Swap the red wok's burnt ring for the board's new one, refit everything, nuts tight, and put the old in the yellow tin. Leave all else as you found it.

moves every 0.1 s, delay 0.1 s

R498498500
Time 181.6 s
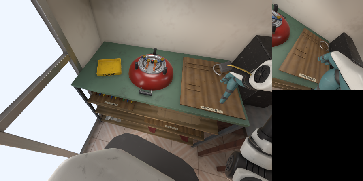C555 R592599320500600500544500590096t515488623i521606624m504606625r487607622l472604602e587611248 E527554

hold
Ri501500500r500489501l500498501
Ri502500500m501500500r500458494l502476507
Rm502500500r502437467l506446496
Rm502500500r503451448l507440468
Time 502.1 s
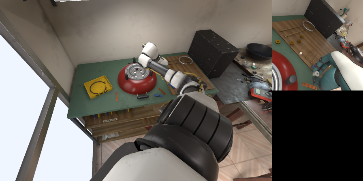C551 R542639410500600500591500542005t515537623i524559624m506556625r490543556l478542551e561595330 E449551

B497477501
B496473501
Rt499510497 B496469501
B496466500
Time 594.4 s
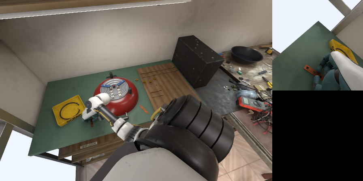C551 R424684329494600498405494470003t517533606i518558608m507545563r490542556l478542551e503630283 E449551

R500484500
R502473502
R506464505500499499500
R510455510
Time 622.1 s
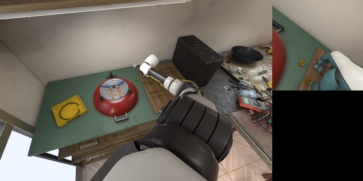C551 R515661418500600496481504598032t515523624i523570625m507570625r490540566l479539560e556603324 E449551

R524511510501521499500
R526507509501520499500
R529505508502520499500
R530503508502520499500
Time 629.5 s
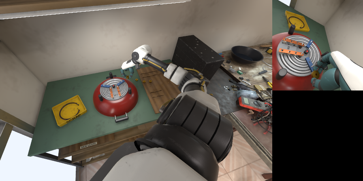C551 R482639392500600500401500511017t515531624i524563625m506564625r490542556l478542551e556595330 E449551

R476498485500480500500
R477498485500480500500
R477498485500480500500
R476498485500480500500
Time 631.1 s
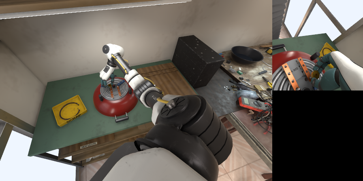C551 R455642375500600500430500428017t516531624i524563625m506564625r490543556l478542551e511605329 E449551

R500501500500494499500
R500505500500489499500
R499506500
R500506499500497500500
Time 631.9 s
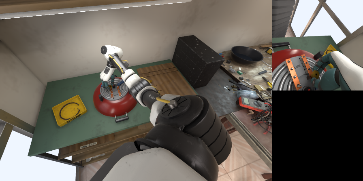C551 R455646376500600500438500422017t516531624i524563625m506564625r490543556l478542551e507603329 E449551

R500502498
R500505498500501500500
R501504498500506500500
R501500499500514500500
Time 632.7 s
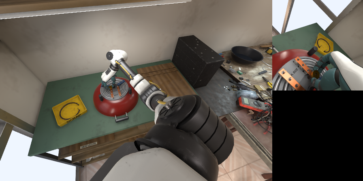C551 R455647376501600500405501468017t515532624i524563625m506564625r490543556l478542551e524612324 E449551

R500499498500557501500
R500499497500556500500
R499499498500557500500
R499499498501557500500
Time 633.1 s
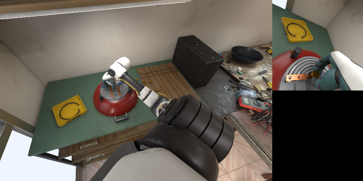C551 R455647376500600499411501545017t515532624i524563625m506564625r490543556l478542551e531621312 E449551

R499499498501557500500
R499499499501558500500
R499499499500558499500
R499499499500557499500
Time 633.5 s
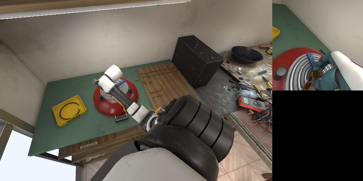C551 R455647376499600499469501595017t515532624i524563625m506564625r490543556l478542551e514628298 E449551

R500499499500557499500
R500499499501557499500t502509498m500494498
R500499499501557499500
R500499499500555499500
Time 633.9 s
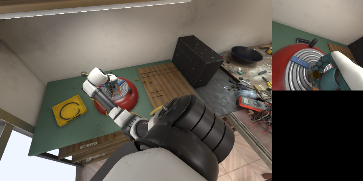C551 R455647376499600500546501589017t516531624i524563625m507564625r490543556l478542551e495623296 E449551

R500499499500548499500
R500499499500538499500
R501498499500522500500
hold
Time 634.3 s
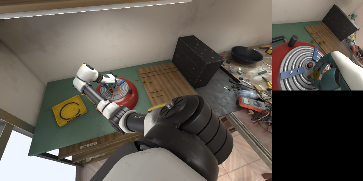C551 R455647376500600500585500553017t516531624i524563625m507564625r490543556l478542551e485615302 E449551

R501499499
hold
hold
R501497499500496500500t501505498i499498499m500498499
R501495499500489500500t499500500i500499500m500500501
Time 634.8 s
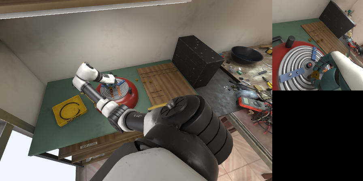C551 R455647376499600500585501553017t516531624i524563625m507563625r490543556l478542551e485615302 E449551

R500495499500472500500t500498500i500502500m500502500
R500495499501456500500t500497500i500505500m500505500
R501495498501445500500t500497500
R501495498501443500500i500502500m500502500
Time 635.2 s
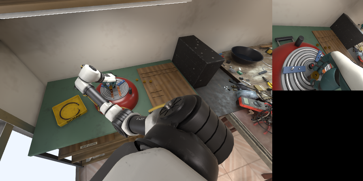C551 R455646376500600500554501584024t516527625i524566625m507567625r490543556l478542551e495623296 E449551

R500496499500444500500i500501500r500499502l500499503
R500497499500443500500t499499500r500498506
R499497499500443500500r500499505l501498506
R499498499500443501500m500501500l500499503
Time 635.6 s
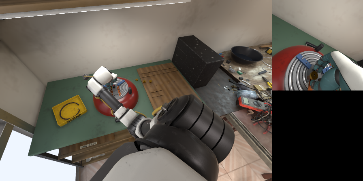C551 R455645376500600499477501597027t515525625i524568625m507568625r490541560l478541554e513627299 E449551

R499498498500443501500r500500502l500500503
R500498498500442501500r500500502l500500502
R500499498499443500500r500500502
R500500499499444500500r500500502
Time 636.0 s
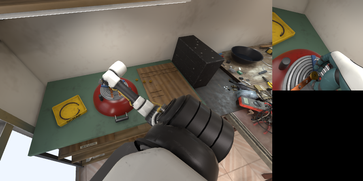C551 R455645376501600500414500551028t515525625i524568625m507569625r490541563l478540558e530621313 E449551

R500500500499444500500l501500501
R500500500499445501500
R499500500499445500500r500499501
R499500499499445500500l500499501
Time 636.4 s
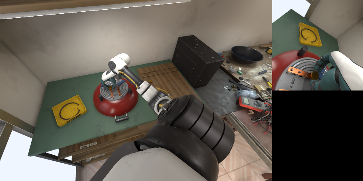C551 R455646375501600500403501477028t515525625i524568625m507569625r490541565l479540559e524612324 E449551

R499499498499451500500r500499501
R500499498499460501500
R500499498500476500500
hold
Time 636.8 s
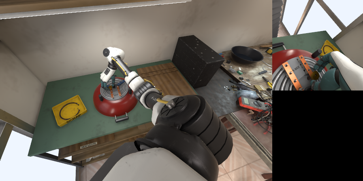C551 R455647375500600499435500424028t515525625i524568625m507569625r490540566l479539560e508604329 E449551

hold
R501498499500500500500
hold
hold
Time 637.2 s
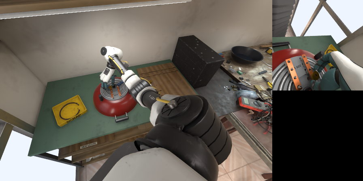C551 R455647375500600500438500421028t515525625i524568625m507569625r490540566l479539560e506604329 E449551

Rt500506500i500496500m500495500
R501498499500501500500
Rt500506500i500496500m500495500
R501498498500501500500t500500499i500496500m500495500
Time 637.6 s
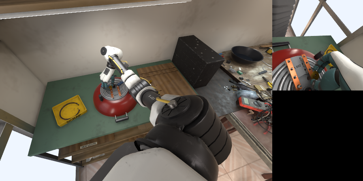C551 R455647376500600499438500422020t515529625i524565625m507564625r490540566l479539560e507603329 E449551

R500498498501502500500t500502499i500501500m500499500
R500498498501503500500t501508498i499499500m499498499r500500499l500500499
R500498498500508500500t502515497i499497499m499496498r500500497l501500497
R500498498500515500500t502516495i499494498m499494497
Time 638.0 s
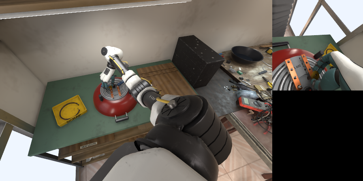C551 R455647376500600500436500423019t514529624i524564625m506563625r490540566l479539560e508604329 E449551

R500499498500531500500t502515496r500500497l501501497
R500498498500546500500t502515496i499494498m500494498r500500497l501501497
R500498497500554500500i499493498r500500497
R500498498500555501500r500500497l500500498
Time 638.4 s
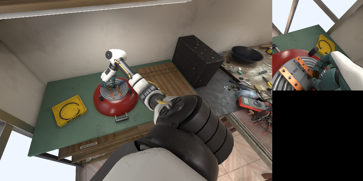C551 R455647376501600500407501463016t514532624i523564625m506562625r490540561l479540555e525612324 E449551

R499498498500556501500r500500497l500500498
R499498498501556500500
R499498498501556500500r500501498l500501498
R499498499501556500500
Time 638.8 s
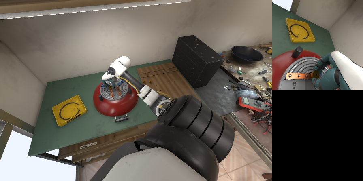C551 R455647375501600499407501538016t514532624i524564625m506563625r490540558l479540553e530621312 E449551

R499499499501557500500
R499498499501557500500r499501499l500501499
R499498499500556499500
R499498500500556499500
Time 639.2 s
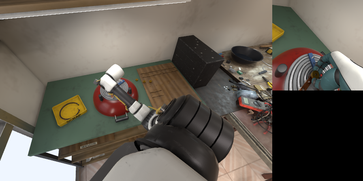C551 R455647376499600499461500592016t514532624i524564625m506563625r490541557l478541551e514628298 E449551

R499498500500557498500t503514496r500502499
R500498500500557498500
R500498500500556499500
R500498499501555499500
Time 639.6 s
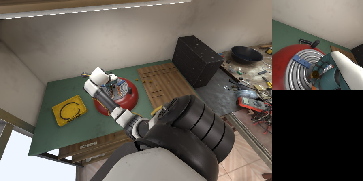C551 R455647376498600499537501593016t514531625i524563625m506562625r490543556l478542551e495623296 E449551

R500498499500548498500
R500498499500538498500
R501498499500522499500
R501498499
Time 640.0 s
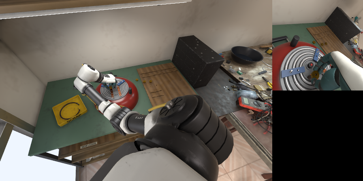C551 R455647376499600501583500555016t514531625i523563625m506562625r490543556l478542551e485616302 E449551

hold
hold
R501497499499496499500t502508498i500497499m500497499
R501496500499489499500t499500500i500499500m500499500
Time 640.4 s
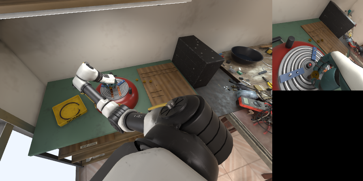C551 R455647376499600501585501553016t514531625i524563625m506562625r490543556l478542551e485615302 E449551

R501496500500472500500t500498500i500502500m500502500
R500495499500455500500t500497500i500504500m500505500
R501495497500446500500t500497500i500505500m500505500
R501495498501444500500i500501500
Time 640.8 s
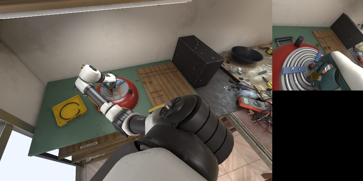C551 R455646376499600499554501584023t514527625i524566625m506565625r490543556l478542551e495623296 E449551

R500496499501443500500t500498499i499500500r500499502l500499501
R499497499500442500500i500500501m500501500r500497503l501497503
R499498499500443500500r500499505l500498505
R500498498500443500500t501500500i500501500r500499504
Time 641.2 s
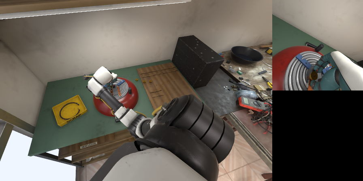C551 R455645376500600499477501597028t514525624i523567626m506568625r490541558l479539553e513627299 E449551

R500499498500443500500l500500502
R500499498499443500500r500500502l501500502
R500500499499443500500r500500502
R500499499499444501500r500500502l501500502
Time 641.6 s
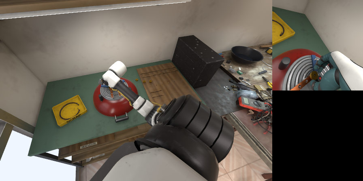C551 R455646376501600500414501552028t515525624i523568625m506568625r490541562l479539557e530621313 E449551

R500500499499444501500r500500502l500500502
R500500500499445500500r500500502
R499500500499445500500r500500502l500500501
R499500499499445500500
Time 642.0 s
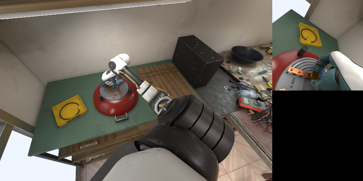C551 R455646376501600501403501477028t515525624i523568625m506568625r490541565l478539559e524612324 E449551

R499500498499451500500
R500500498499461500500
R500499498499476500500
R501498498500490500500
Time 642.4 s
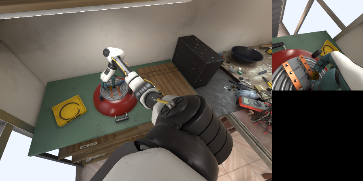C551 R455647375500600499435500424028t515525624i523568625m506568625r490541566l479539559e507604329 E449551

hold
hold
hold
hold
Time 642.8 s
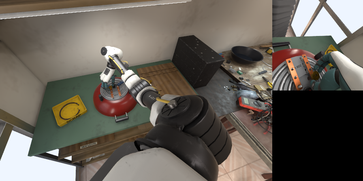C551 R455647375500600500438500421028t515525624i523568625m506568625r490541566l479539559e507604329 E449551

R499498499
R499499499
hold
hold
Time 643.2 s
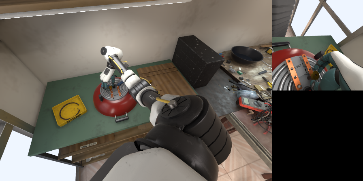C551 R455647376500600500438500421028t515525624i523568625m506568625r490541566l479539559e506603329 E449551

hold
Rt500504500i500495500m500495500
R500498499500501500500
Rt500504500i500495500m500495500
R500498499500501500500t500504500i500495500m500495500
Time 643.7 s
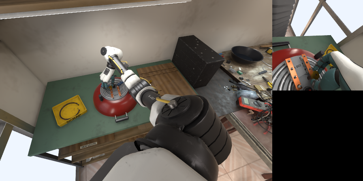C551 R455647376500600499437500422020t515528624i523564626m506563625r490541566l479539559e506603329 E449551

R500498498501502500500t500501500i500499500m500499500
R501498498501503500500t500506499i500497499m500498499r500500499l500500499
R501498498500508500500t501510497i499496498m500497498r500500497l501500497
R500498499500515500500
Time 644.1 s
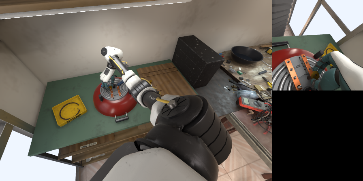C551 R455647376501600500433500426018t515530624i524563625m506562625r490541564l479539558e509605329 E449551

R500498499500530500500t501510497i499494498m500495498r500500497l501501497
R500498499500545500500r500500497
R501498498500554500500i499493499l500500498
R500498498501556500500t502510498r500500497l500500498
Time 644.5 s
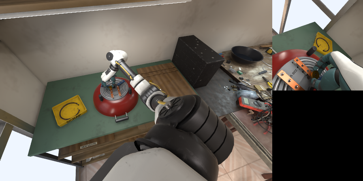C551 R455647376501600499404501472017t514531624i524563625m506561625r490541561l479540555e524612324 E449551

R500498498501555501500t503511497i499492498m500495498l500501498
R499499498500556501500t503513497i498491497m500494498r500501497l500501498
R499499498500556500500t503514496l500501498
R499498498500556500500
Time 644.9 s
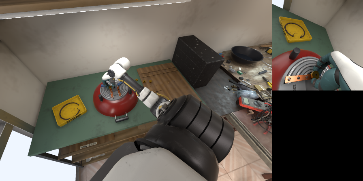C551 R455647376500600499412500547016t514530624i524562625m506561625r490541558l479541552e530621311 E449551

R499498498500556500500r499501498l500501499
R499499499500557499500t504514496
R499499499500556499500
R499498499500556499500
